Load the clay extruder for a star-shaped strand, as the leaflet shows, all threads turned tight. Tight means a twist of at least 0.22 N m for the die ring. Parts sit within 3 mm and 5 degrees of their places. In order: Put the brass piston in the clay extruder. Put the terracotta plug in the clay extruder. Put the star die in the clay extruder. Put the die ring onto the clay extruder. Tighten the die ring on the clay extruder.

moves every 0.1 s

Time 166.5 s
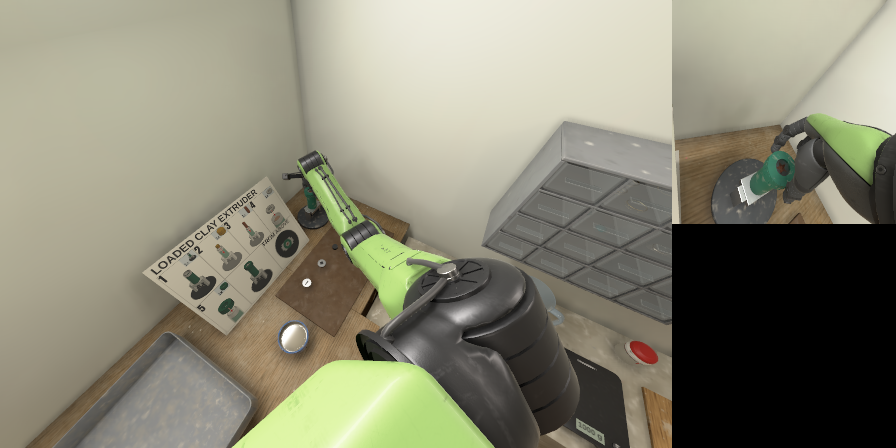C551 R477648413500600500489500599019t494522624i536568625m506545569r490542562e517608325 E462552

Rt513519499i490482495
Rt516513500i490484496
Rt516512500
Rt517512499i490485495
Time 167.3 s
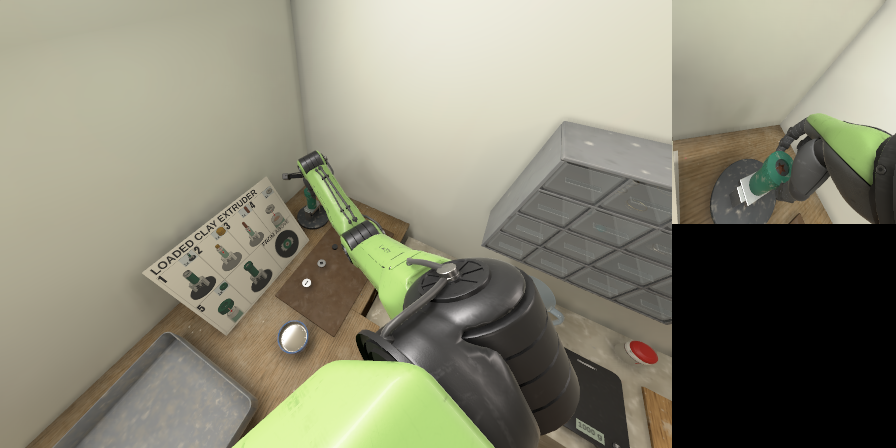C551 R477648413499600500489500599025t506518625i525571625m506545569r490542562e517608324 E462552

Rt514520495
Ri495482495
Rt503500500i496501500
Rt501497500i498504500
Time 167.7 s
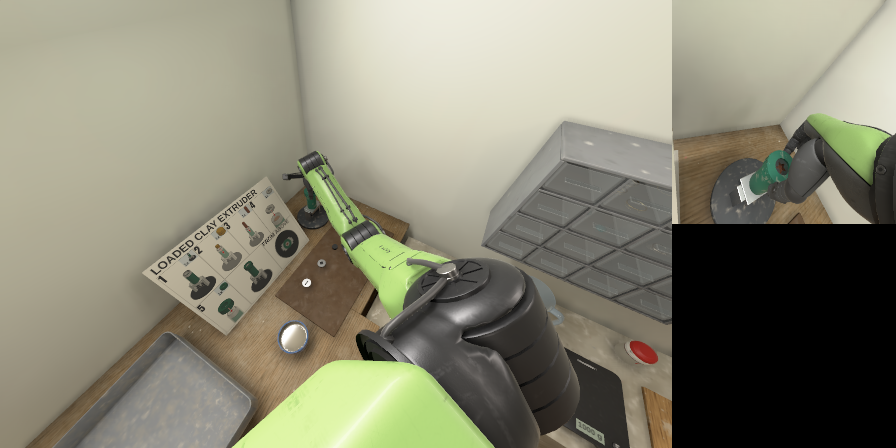C551 R477649413500600500489500599028t516516625i515573625m506545569r490542562e517609324 E462552

Rt499496500i500505500
Rt495498500i506503500
Rt487501500i513499500
Rt481506500i519494500
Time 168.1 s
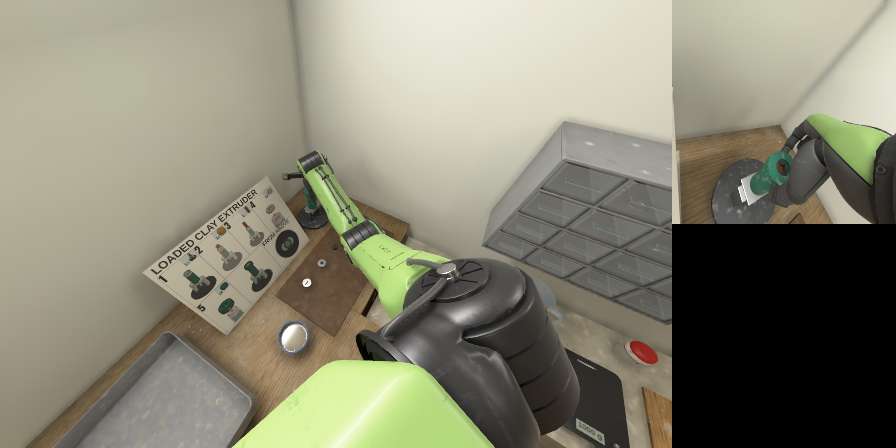C551 R477648413500600500489500599033t510513625i520577625m506545569r490542562e517608325 E462552

Rt482509499i517492500
Rt491511500i508490500
Rt503515500i497487498
Rt512518500i491482496
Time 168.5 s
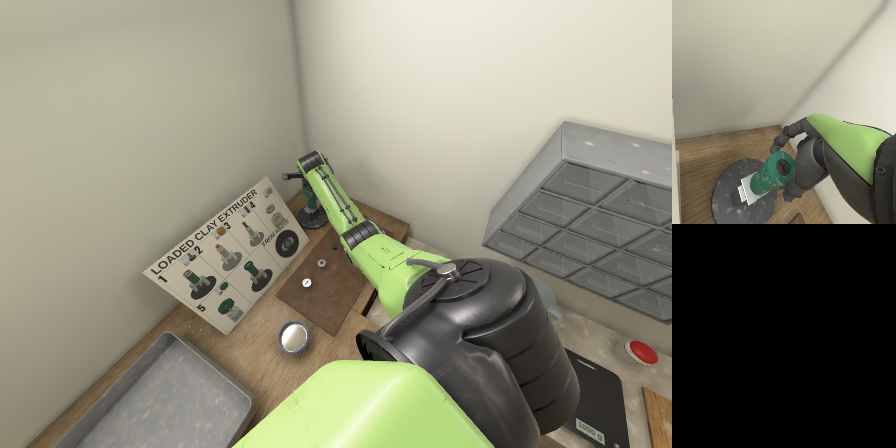C551 R477648413500600500489500599018t494523625i535567625m506545569r490542562e517608325 E462552

Rt516514500i490484495
hold
Rt515512499i490485495
Rt515514498i490485495
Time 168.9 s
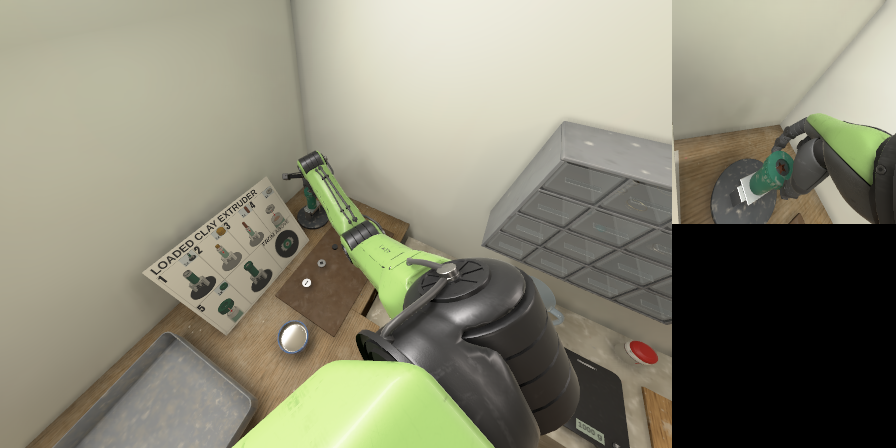C551 R477648413499600500489500599019t499522625i533567625m506545569r490542562e517608324 E462552

Rt516515497i489485494
Rt516516497i489485495
Rt516518496i490484495
Rt515520496i493483495
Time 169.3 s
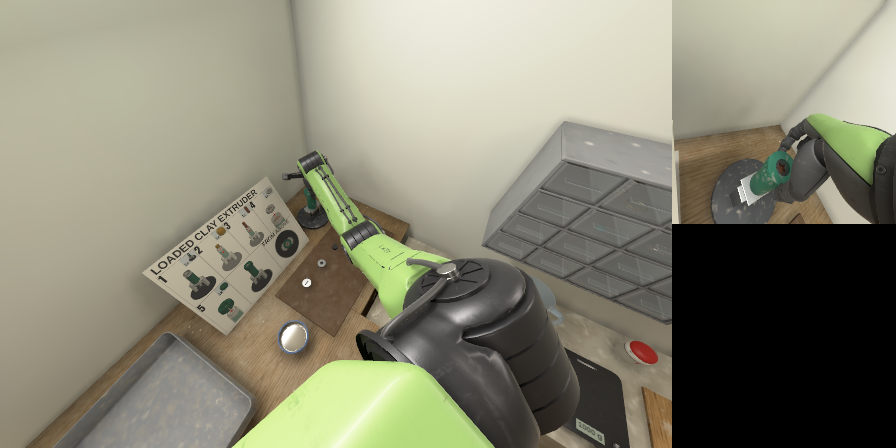C551 R477649413499600500489500599026t508517625i522571626m506545569r490542562e517608324 E462552

Rt513521495i495482495
Rt505501499i496501500
Rt502499499i497503500
Rt500497500i499505500
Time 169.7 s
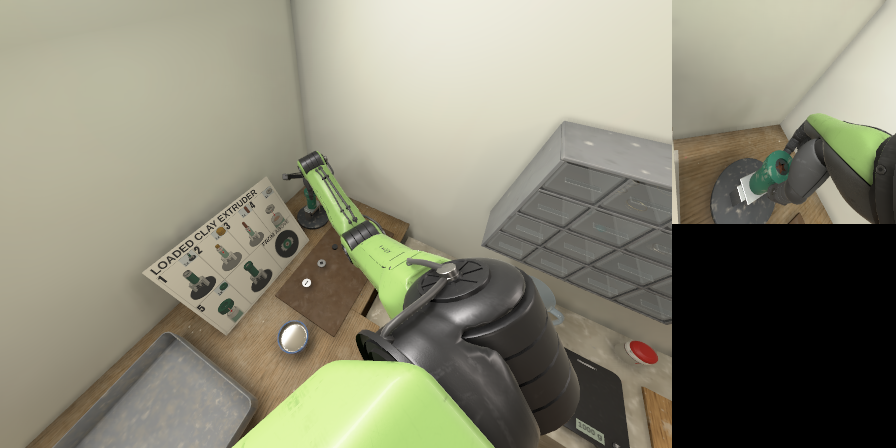C551 R477649413500600500489500599030t515515624i515574625m506545569r490542562e517609324 E462552

Rt497498500i502503500
Rt491500500i510501500
Rt483504500i517496500
Rt481508500i519492500
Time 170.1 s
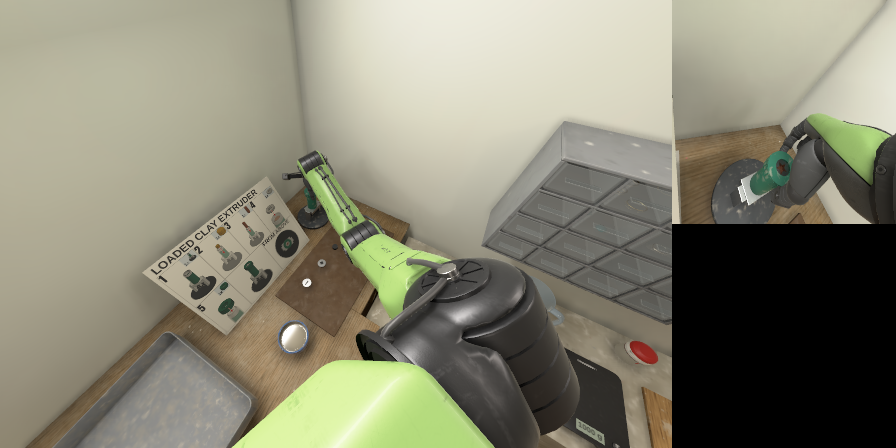C551 R477648413500600500489500599032t506514625i524576626m506545569r490542562e517608325 E462552

Rt487510500i512491500
Rt499513500i502488499
Rt509518500i493484497
Rt513519499i490482495
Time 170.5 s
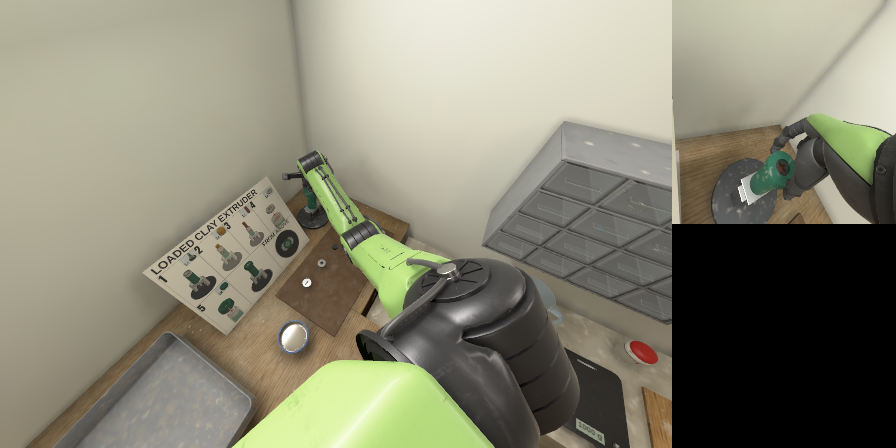C551 R477648413500600500489500599016t495524625i535566625m506545569r490542562e517608325 E462552

Rt515513500i490485495
Rt516512500
Rt516512499i489485495
Rt516514498i490485495
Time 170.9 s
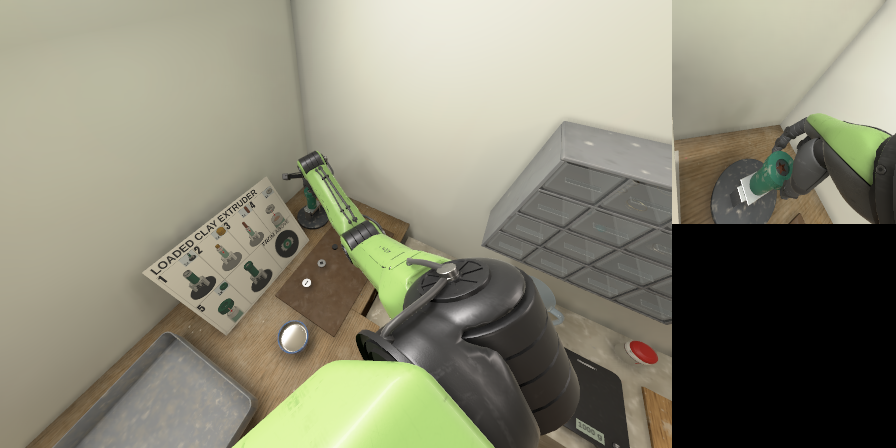C551 R477648413499600500489500599019t500522625i532568626m506545569r490542562e517608324 E462552

Rt516515496i489485494
Rt516517496i491484494
Rt515518496i491483495
Rt513520495i494483495
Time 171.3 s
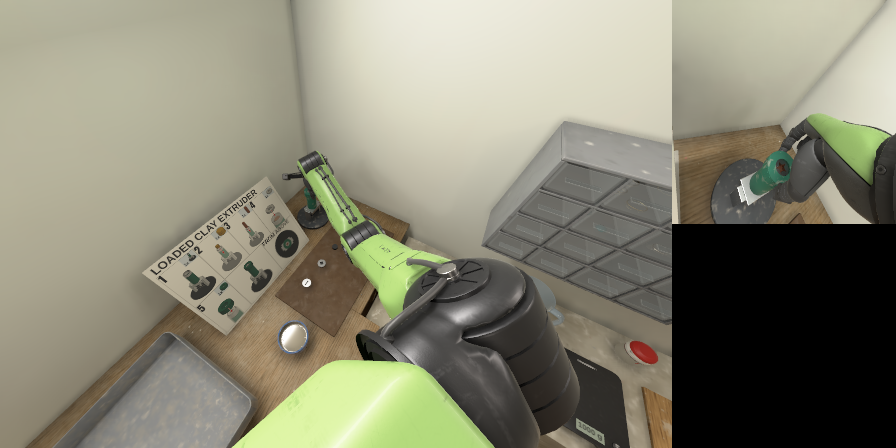C551 R477649413500600500489500599026t510517625i521571625m506545569r490542562e517608324 E462552

Rt511521495i496482495
Rt503500499i497502500
Rt501497500i499505500
Rt499496500i501505500
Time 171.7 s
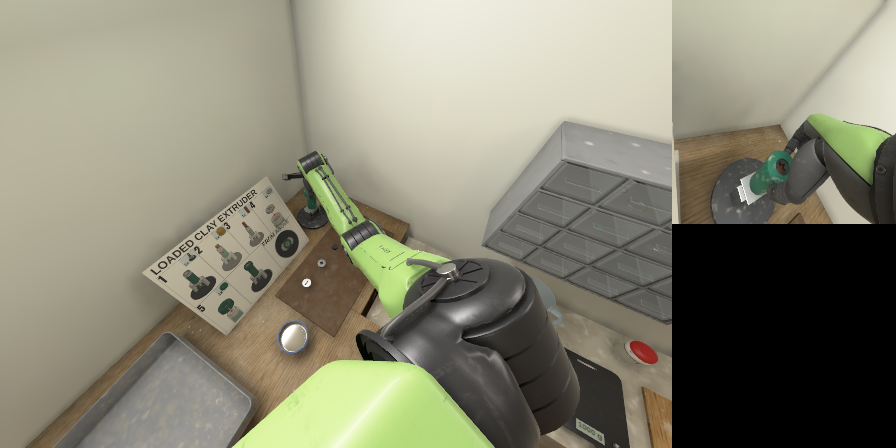C551 R477649413500600500489500599029t516515625i515573625m506545569r490542562e517609324 E462552

Rt493498500i507503500
Rt485502500i514498500
Rt480507500i519494500
Rt483509499i516492500
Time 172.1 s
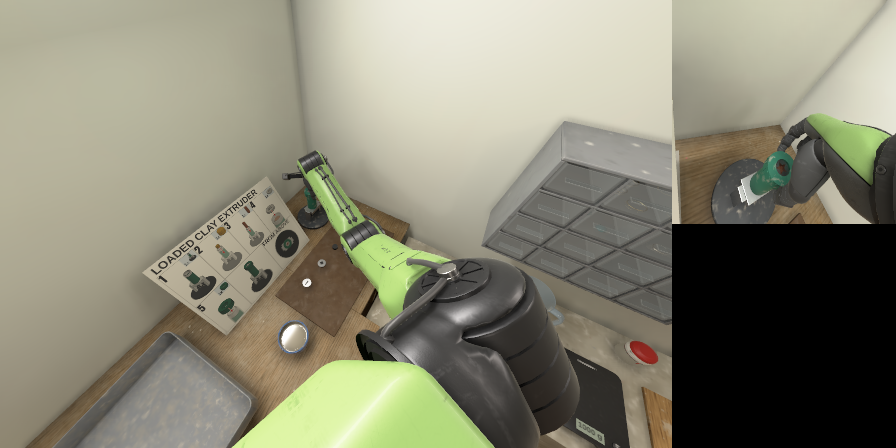C551 R477648413500600500489500599030t502515625i529575625m506545569r490542562e517608324 E462552

Rt493511500i506490499
Rt505515500i495485498
Rt512519500i490482496
Rt516514500i490484496
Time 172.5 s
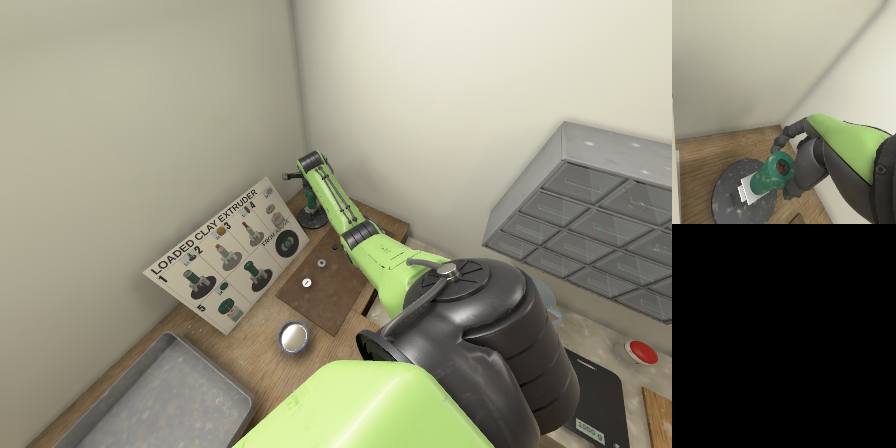C551 R477648413500600500489500599017t495524625i535567625m506545569r490542562e517608325 E462552

Rt516513500
Rt516513499i490485495
Rt516514498i490485495
Rt516515497i489485494
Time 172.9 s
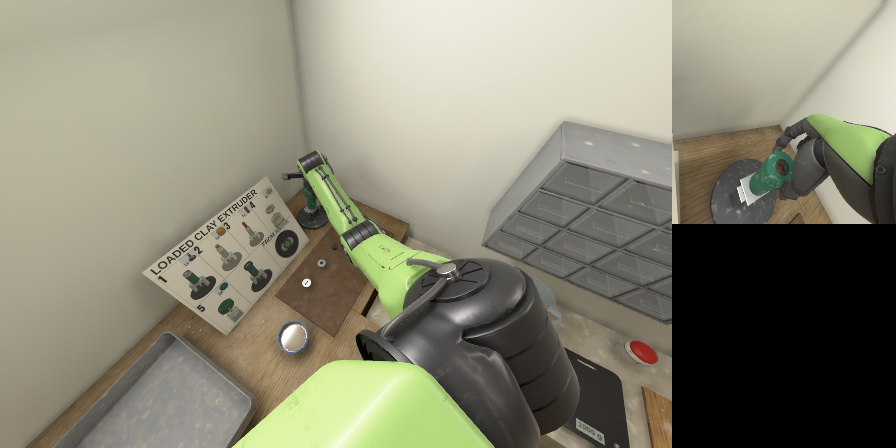C551 R477648413499600500489500599021t501521625i531569626m506545569r490542562e517608324 E462552

Rt516516496i490484494
Rt515518496i491483495
Rt514520495i493482495
Ri495482495
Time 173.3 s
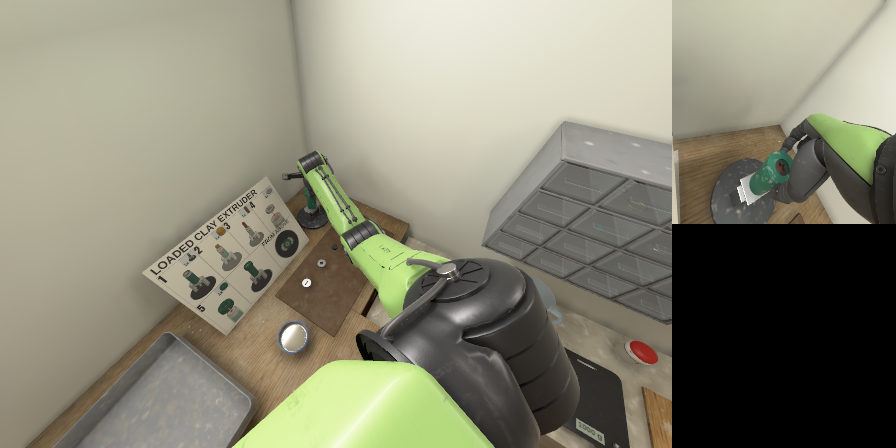C551 R477649413500600500489500599027t511517625i521572625m506545569r490542562e517608324 E462552

Rt503501500i495501500
Rt501498500i498503500
Rt500496499i500505500
Rt497497500i504503500
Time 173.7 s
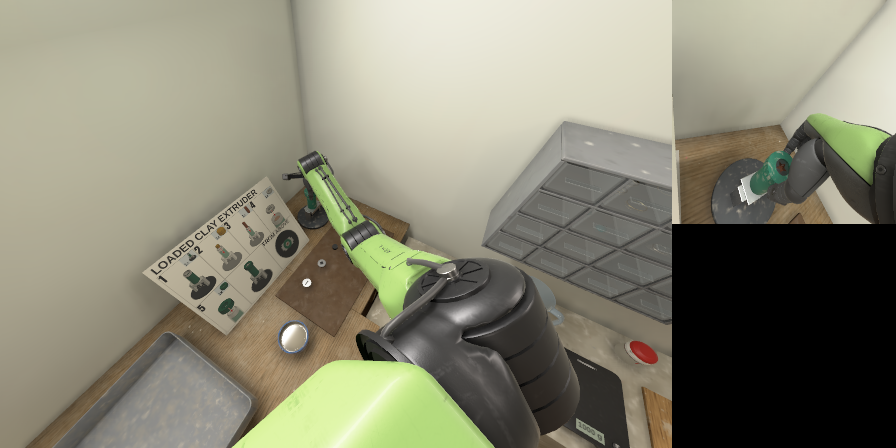C551 R477648413500600500489500599031t516514625i515576625m506545569r490542562e517609325 E462552

R500500500t488500500i511500500
Rt481505500i517495500
Rt481509499i518492500
Rt489510500i510491500
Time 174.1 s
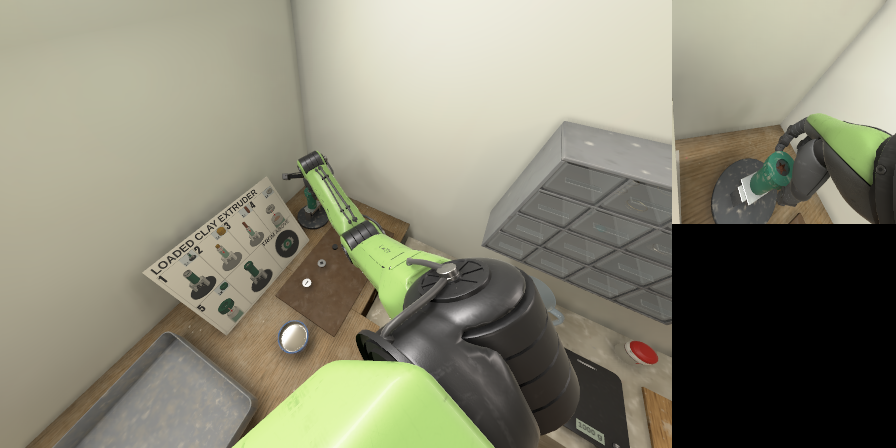C551 R477649413500600500489500599027t498517624i532573625m506545569r490542562e517608324 E462552

Rt501514500i500487498
Rt510518500i492483496
Rt513518499i490482495
Rt515513500i490485496
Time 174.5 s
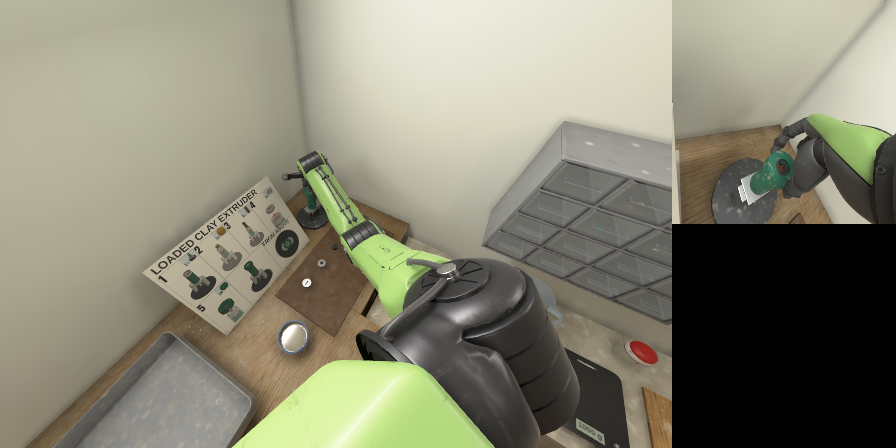C551 R477649413500600500489500599015t496525624i535566625m506545569r490542562e517608324 E462552

Rt516512500
Rt516512499i489485495
Rt516514498i489485495
Rt517515496i490485494
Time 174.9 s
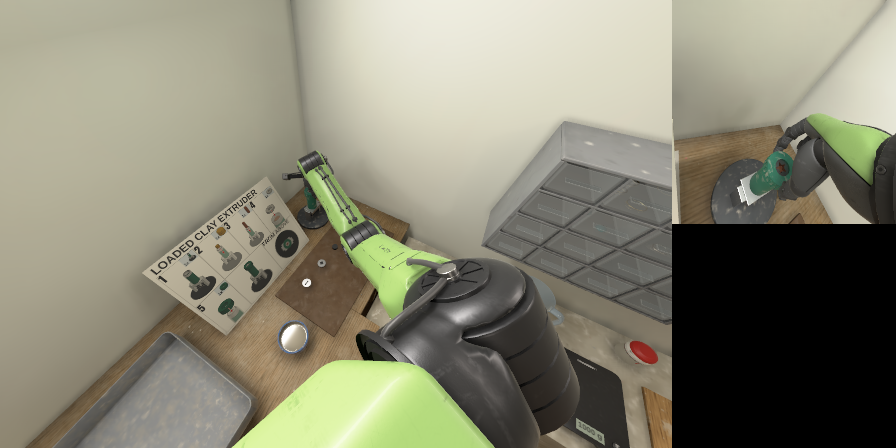C551 R477648413499600500489500599022t502520625i528569626m506545569r490542562e517608324 E462552

Rt516517496i491484494
Rt515519496i493483495
Rt513520495i494482495
Ri496482495
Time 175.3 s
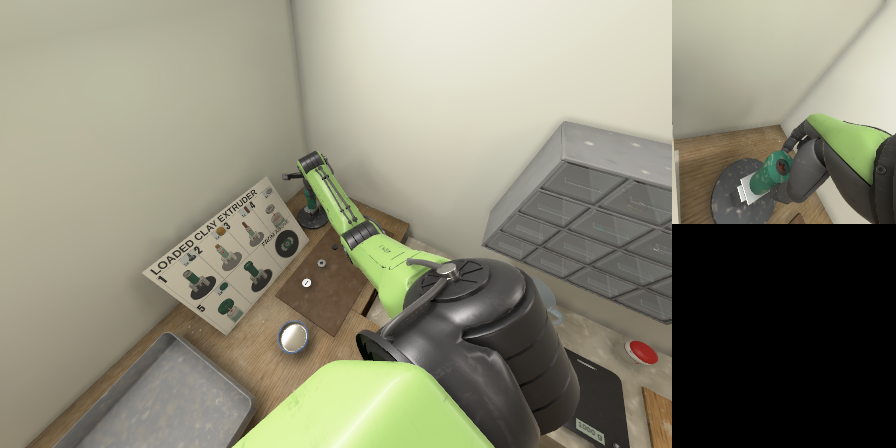C551 R477649413500600500489500599027t513516625i518572625m506545569r490542562e517609324 E462552

Rt503499499i497502500
Rt500497500i499505500
Rt498497500i502505500
Rt491499500i508502500
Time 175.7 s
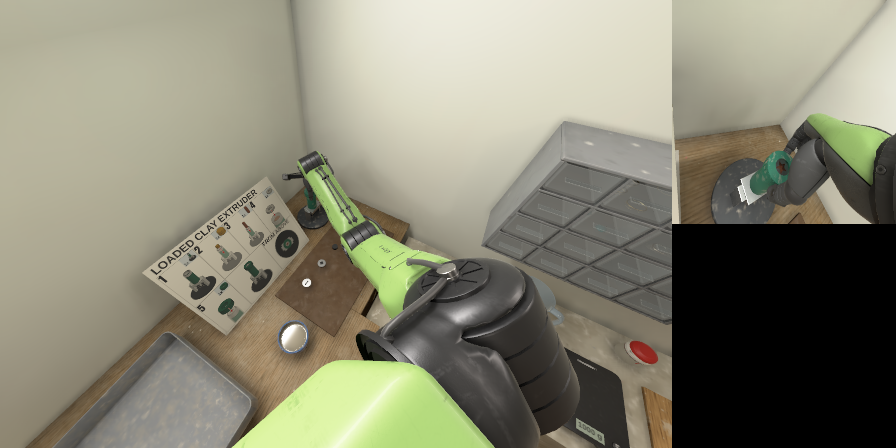C551 R477649413500600500489500599032t516513624i515577625m506545569r490542562e517609324 E462552

Rt484503500i516497500
Rt480508500i519493500
Rt485510500i514491500
Rt496512500i504489499
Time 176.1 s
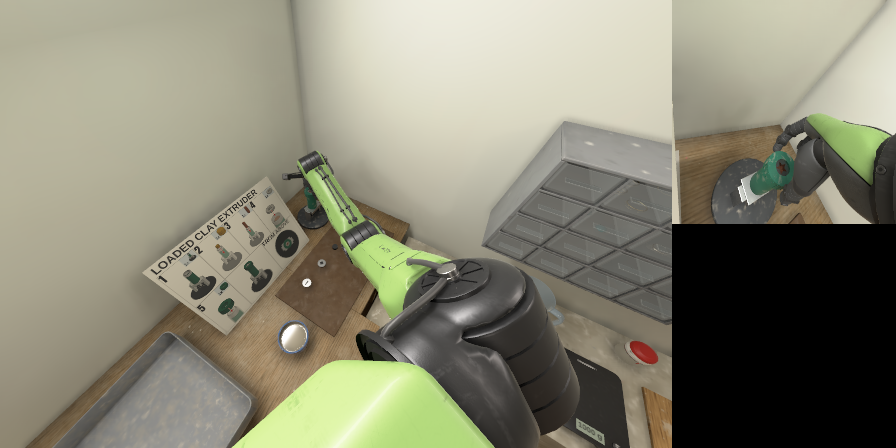C551 R477649413500600500489500599025t495518625i535571625m506545569r490542562e517608324 E462552

Rt507517500i494485498
Rt513519499i490482495
Rt516513500i490485496
Rt516512500
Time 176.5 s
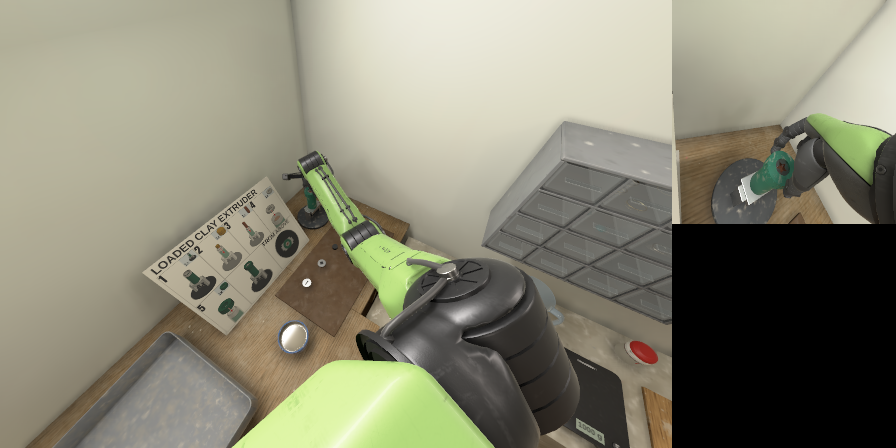C551 R477649413499600500489500599015t496525624i534566625m506545569r490542562e517609324 E462552

R500500500t516512499i490485495
Rt515514498i490485495
Rt516515497i490485494
Rt516516496i490485494
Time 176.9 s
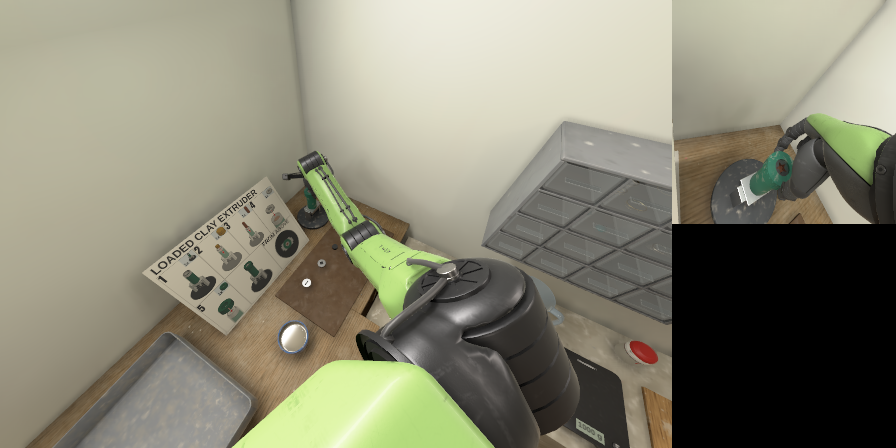C551 R477649413499600500489500599022t503520625i527570626m506545569r490542562e517609324 E462552

Rt516518496i491484495
Rt515519495i493483495
Ri496482495
Rt503500499i496501500
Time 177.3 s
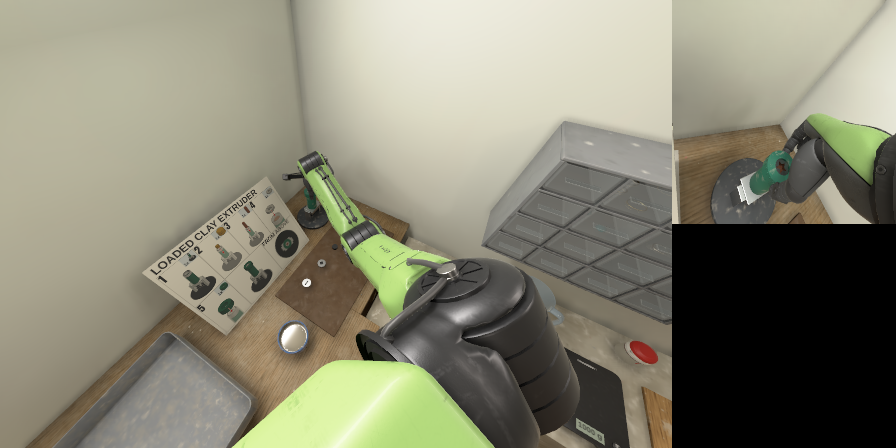C551 R477649413500600500489500599027t515517625i516572625m506545569r490542562e517609324 E462552

Rt501497499i499504500
Rt500496500i500505500
Rt495498500i505503500
Rt487501500i513500500
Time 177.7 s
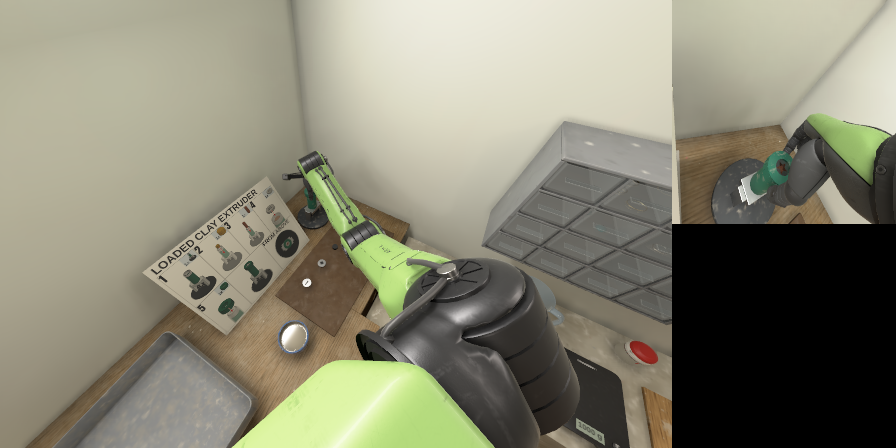C551 R477649413500600500489500599033t515513624i516577625m506545569r490542562e517609325 E462552

Rt480506500i518494500
Rt482509500i517492500
Rt491511500i508490499
Rt504515500i498487498
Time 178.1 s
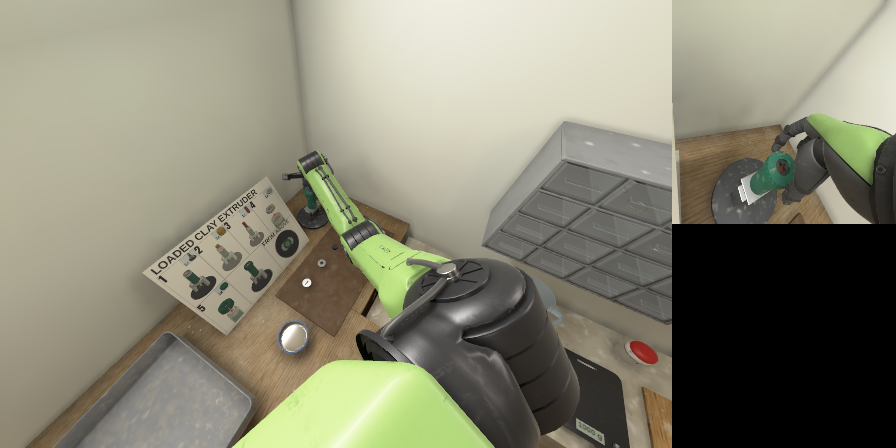C551 R477649413500600500489500599022t494521624i536569625m506545569r490542562e517608324 E462552

Rt512519499i491483496
R500500500t516514500i490484496
hold
Rt515512500i490485496
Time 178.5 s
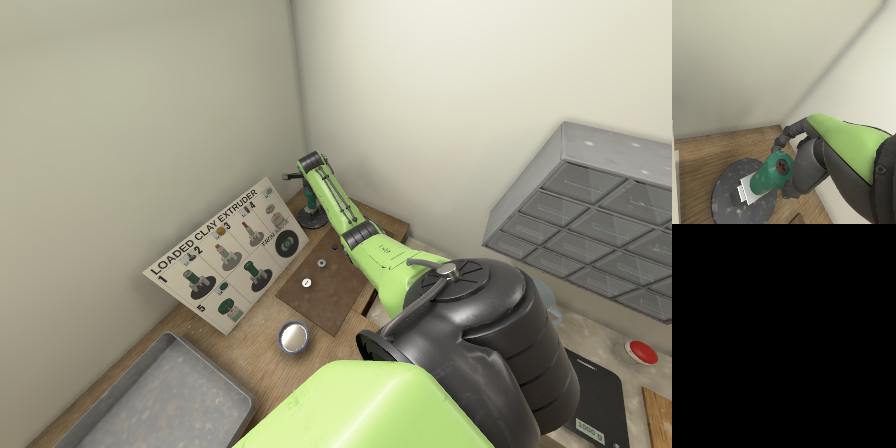C551 R477649413499600500489500599018t498524625i534567625m506545569r490542562e517609324 E462552

Rt516513498i490485495
Rt516514498i489484495
Rt517516497i490484495
Rt516517496i491483495
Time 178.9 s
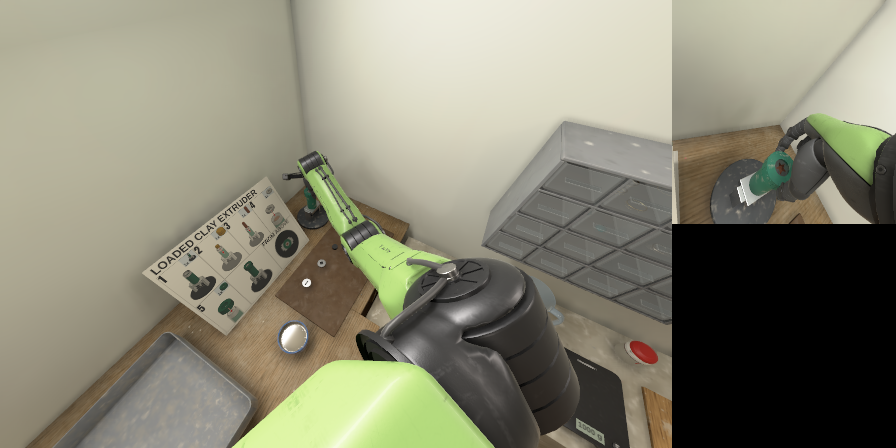C551 R477649413499600500489500599024t504519625i526571626m506545569r490542562e517608324 E462552

Rt515519496i492483495
Rt513520495i494482495
Rt505501499i494501499
Rt502499499i498503500
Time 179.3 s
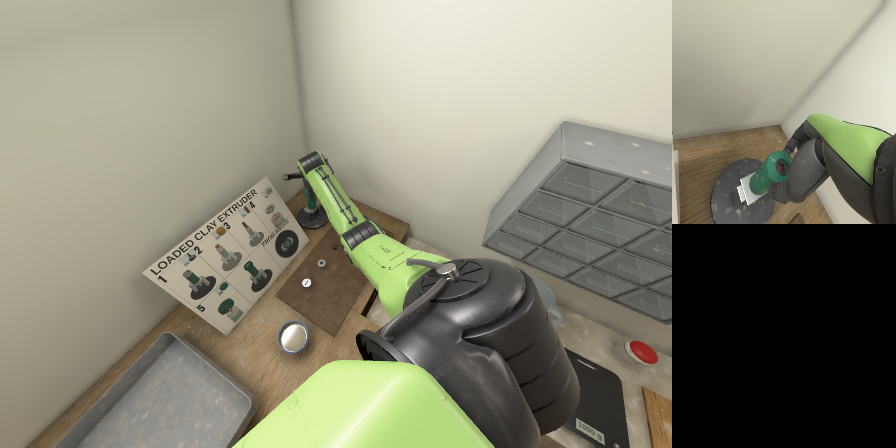C551 R477649413500600500489500599028t516516625i515573625m506545569r490542562e517609324 E462552

Rt500497500i499505500
Rt498497500i503503500
Rt491499500i510501500
Rt483504500i517496500
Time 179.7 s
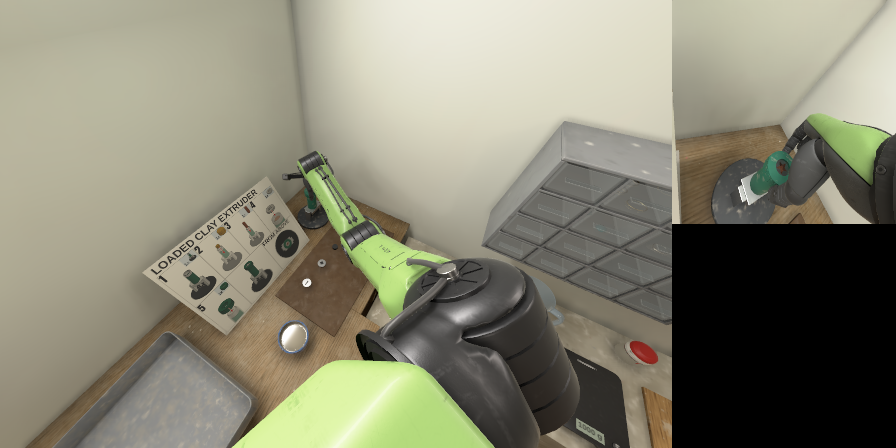C551 R477649413500600500489500599033t513513624i518577625m506545569r490542562e517608325 E462552

Rt480508500i518492500
Rt487510500i512491500
Rt498513500i502488499
Rt509517500i493484497
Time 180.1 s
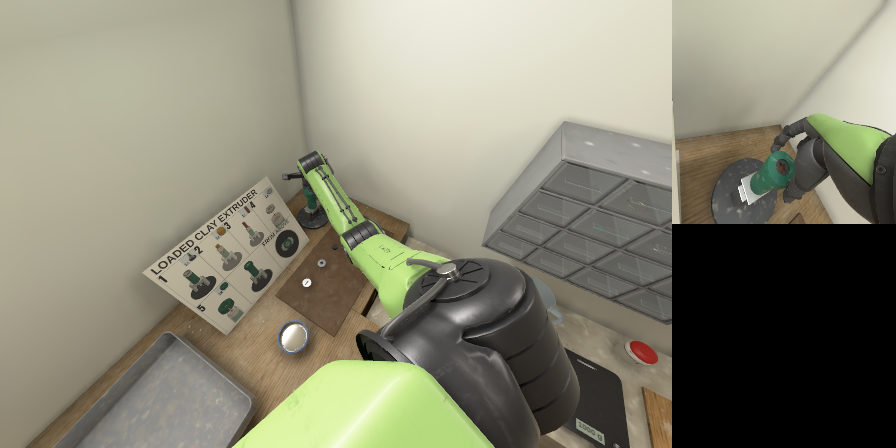C551 R477649413500600500489500599019t494523625i536567625m506545569r490542562e517608325 E462552

Rt513519499i490482495
Rt516513500i491485496
Ri490485496
Rt516512499i490485495
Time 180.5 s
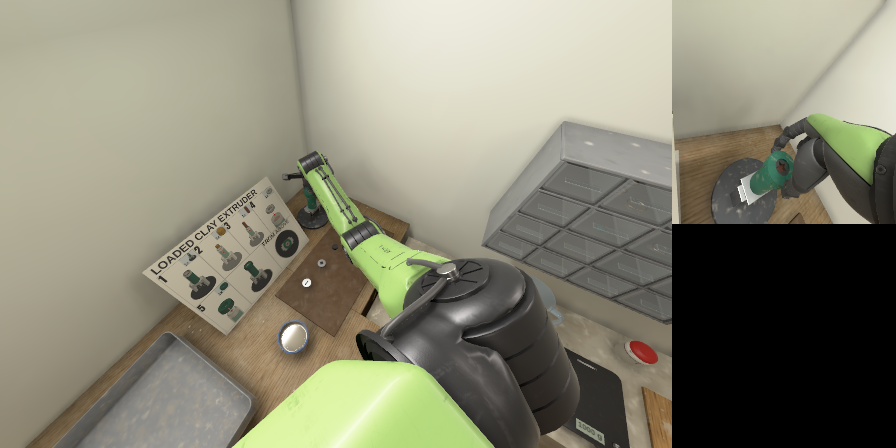C551 R477649413499600500489500599018t498523625i533567626m506545569r490542562e517609324 E462552

Rt516514498i489485495
Rt516515497i489485494
Rt517517496i490484494
Rt516519495i492483494
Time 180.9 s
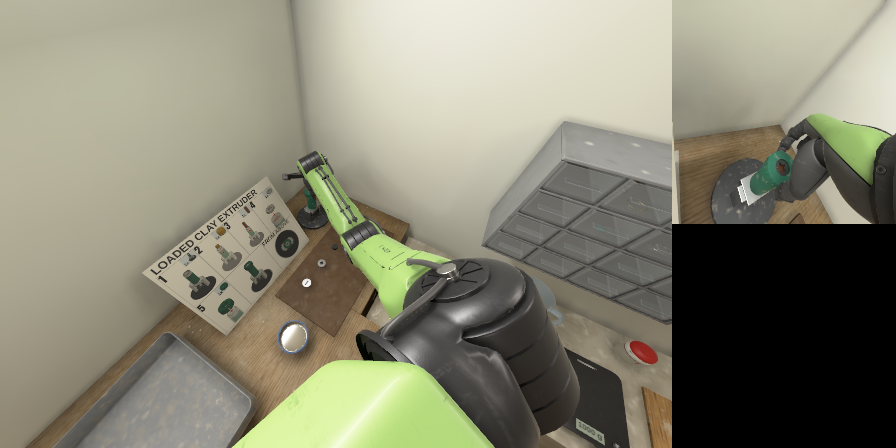C551 R477649413500600500489500599025t507518625i523571626m506545569r490542562e517608324 E462552

Ri494482495
Rt511521495i496482495
Rt503500500i497502500
Rt501497499i499505500
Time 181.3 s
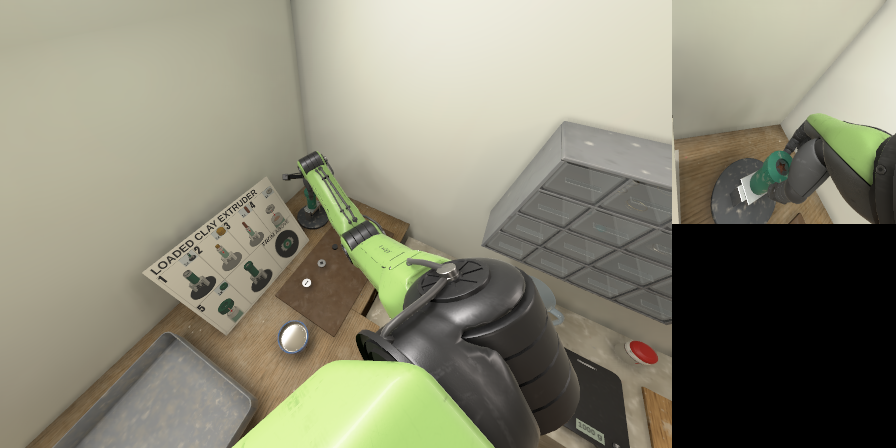C551 R477649413500600500489500599028t516516625i515573625m506545569r490542562e517609324 E462552

Rt499497499
Rt493498500i506502500
Rt485502500i514498500
Rt480507500i519494500
